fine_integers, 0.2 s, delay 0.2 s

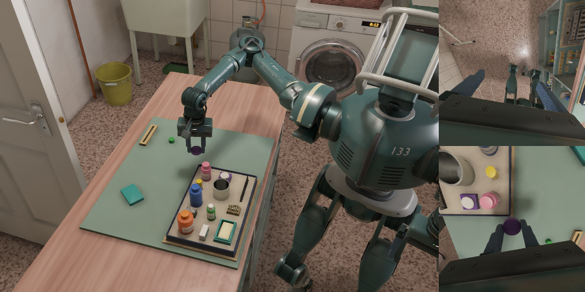R 240 -521 123, 1 -1 -100, 57 -82 1, 36. L 362 206 278, 0 0 -100, 0 -100 0, 110. Base. Camera 960 125 1024, -59 -44 -68, -60 80 -1
24002,-52087,12283,29910,9317,75,3584,36241,20571,27848,-31414,-10,5,11000,0,0,0

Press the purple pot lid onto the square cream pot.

23516,-42739,13507,30110,8956,53,3006,36249,20568,27819,-31417,-10,2,11000,0,-2,-1
